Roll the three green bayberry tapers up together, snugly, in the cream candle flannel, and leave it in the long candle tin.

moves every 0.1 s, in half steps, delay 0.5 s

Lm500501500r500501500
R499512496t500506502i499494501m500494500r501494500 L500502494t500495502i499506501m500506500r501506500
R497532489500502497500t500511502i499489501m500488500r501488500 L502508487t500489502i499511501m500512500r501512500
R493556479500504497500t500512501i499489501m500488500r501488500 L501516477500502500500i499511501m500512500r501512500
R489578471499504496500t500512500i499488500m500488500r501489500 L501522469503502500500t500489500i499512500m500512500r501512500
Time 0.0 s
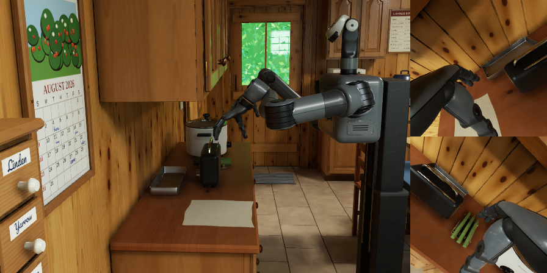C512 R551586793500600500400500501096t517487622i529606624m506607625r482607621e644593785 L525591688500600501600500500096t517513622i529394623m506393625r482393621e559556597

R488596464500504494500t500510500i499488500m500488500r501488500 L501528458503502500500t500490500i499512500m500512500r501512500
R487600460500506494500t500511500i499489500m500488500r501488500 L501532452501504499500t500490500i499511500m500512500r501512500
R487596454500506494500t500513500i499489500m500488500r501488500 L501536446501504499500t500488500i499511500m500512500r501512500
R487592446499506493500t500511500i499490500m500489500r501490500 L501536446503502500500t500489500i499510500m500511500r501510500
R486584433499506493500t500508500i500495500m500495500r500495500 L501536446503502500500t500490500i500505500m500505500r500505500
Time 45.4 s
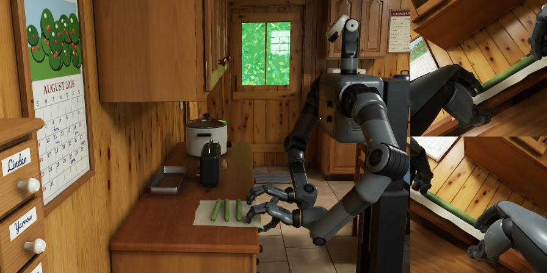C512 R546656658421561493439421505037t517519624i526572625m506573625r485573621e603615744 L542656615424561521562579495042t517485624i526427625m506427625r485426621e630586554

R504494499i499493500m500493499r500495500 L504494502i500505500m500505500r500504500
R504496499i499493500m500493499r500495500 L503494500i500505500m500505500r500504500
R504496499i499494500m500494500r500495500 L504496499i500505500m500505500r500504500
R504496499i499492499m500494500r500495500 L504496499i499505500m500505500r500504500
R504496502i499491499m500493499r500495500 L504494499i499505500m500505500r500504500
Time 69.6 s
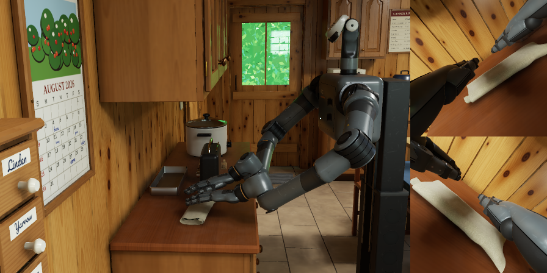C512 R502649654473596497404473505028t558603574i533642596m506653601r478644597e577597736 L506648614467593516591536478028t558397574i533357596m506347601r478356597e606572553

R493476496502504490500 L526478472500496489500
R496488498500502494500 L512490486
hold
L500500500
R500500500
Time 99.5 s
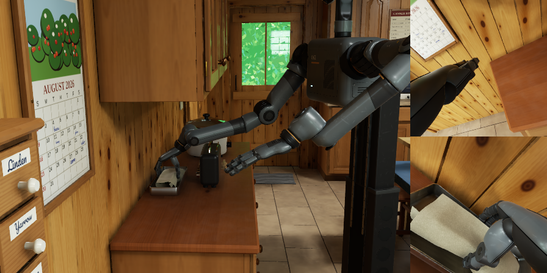C512 R456645726501600500400501506063t517500624i527580625m506579625r485577621e566573725 L540599565484598512598514512028t558397574i533357596m506347601r478356597e643506542

hold
hold
R501500499
Rt500515501i500495500m500495499r500499500
Rt500510500i500501500m500501499r500505501
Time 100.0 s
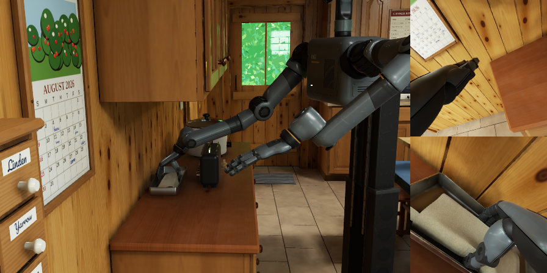C512 R458650725509600500401509506063t517501624i527580625m506579625r485577621e561568723 L540599565484598512598514512028t558397574i533357596m506347601r478356597e643506542

Rt500505500i501507500m500508500r499511500
R500500500t500502500i501509500m500510500r499512500
Ri501508500m500509500
Rt500499500i500504500m500508499
Ri500501500m500508499
Rm500509499
Rt500497500i500499500
Rt500496499m500509499
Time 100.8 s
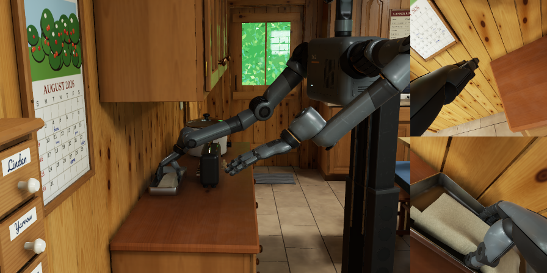C512 R458650725509600500401509506065t517504624i527587625m506585625r484586621e561568723 L540598565484598512598514512028t558397574i533357596m506347601r478356597e643506542

Rt500495499
Rt500494499m500509499
R497494500t500492499
R497478500m500509499
R499464501t500491499
R501460501
R504458499t500488499i501506500m500509499r499506500
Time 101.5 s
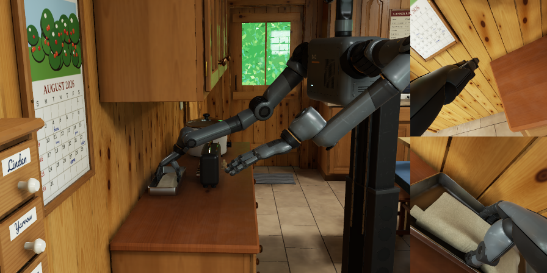C512 R458649725510600500401510506065t517508624i528590625m506588625r484590621e561568723 L540598565484598512598514512028t558397574i533357596m506347601r478356597e643506542

R507456499t500489499i501511500m500508500r499511500
R510448499t500488499i501512500m500510501r499513500
R517436498t500493499m500506501r499508500
R523428498i501506499m500503501r499507500
R526424498
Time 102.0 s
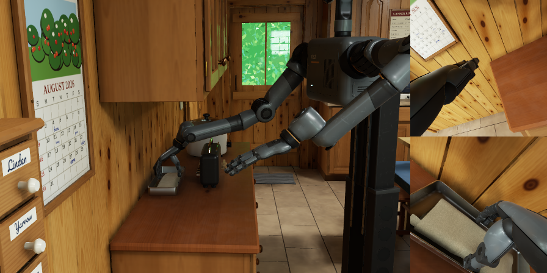C512 R458642726509600500401509506077t517500623i528590625m506597624r484590621e563570724 L540599565484598512598514512028t558397574i533357596m506347601r478356597e643506542

R523432498
R517448498
R510466499
hold
R500498500
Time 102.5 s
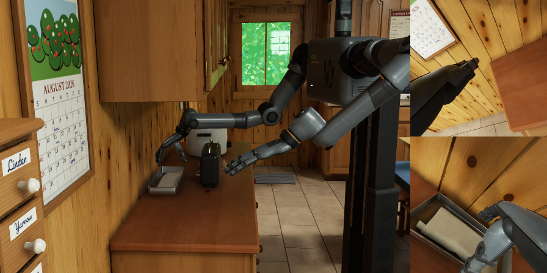C512 R462626725509600500401509506096t517487622i529605624m506608625r482606621e570575726 L540599565484598512598514512028t558397574i533357596m506347601r478356597e643506542

hold
hold
hold
hold
hold
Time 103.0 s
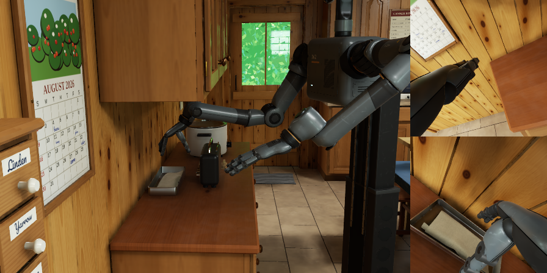C512 R465616725509600500401509506096t517487622i529605624m506608625r482607621e573577727 L540598565484598512598514512028t558397574i533357596m506347601r478356597e643506542

hold
hold
hold
hold
hold
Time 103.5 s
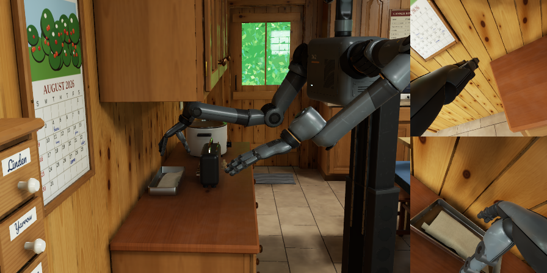C512 R465616725509600500401509506096t517487622i529605624m506608625r482607621e573577727 L540598565484598512598514512028t558397574i533357596m506347601r478356597e643506542

hold
hold
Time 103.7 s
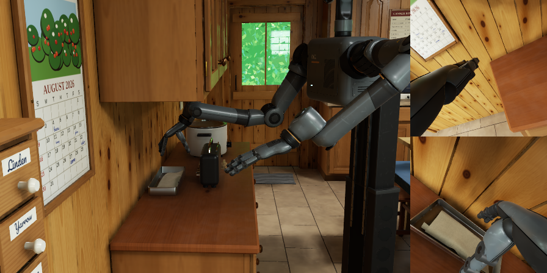C512 R465616725509600500401509506096t517487622i529605624m506608625r482607621e573577727 L540598565484598512598514512028t558397574i533357596m506347601r478356597e643506542

hold
hold
hold
hold
hold
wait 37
done
